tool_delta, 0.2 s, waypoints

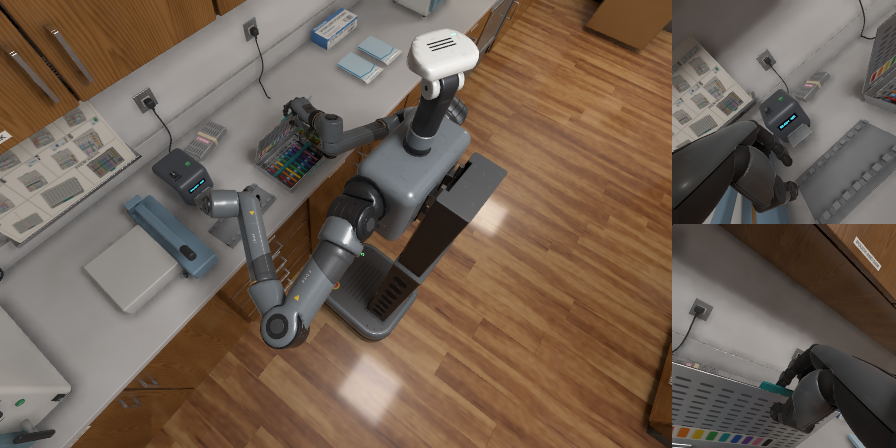R -125 902 863, -46 82 34, -42 -53 74, 7, tips 17 30 124, 25 63 125, 6 44 75, -13 41 67. L -330 948 504, 0 100 1, 76 0 -65, 10, tips 17 -28 124, 25 -65 125, 6 -44 75, -13 -40 67. Base. Camera 1121, 4 90 44, 100 -4 0

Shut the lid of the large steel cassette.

R483452496492503501499t500500500i500500500m500500500r500500500 L500500500500500500501t500500500i500500500m500500500r500500500 B500500500
